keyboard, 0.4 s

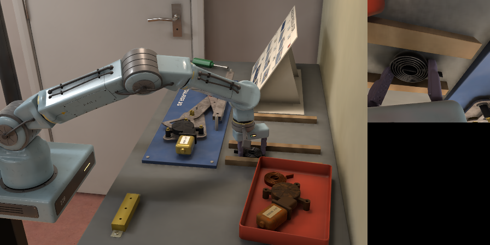R 153 726 1197, 0 100 0, -98 0 -21, 61. Base. Camera 727, -2 46 89, 100 4 0

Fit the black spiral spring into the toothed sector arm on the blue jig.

> a2 r34 w3 x9
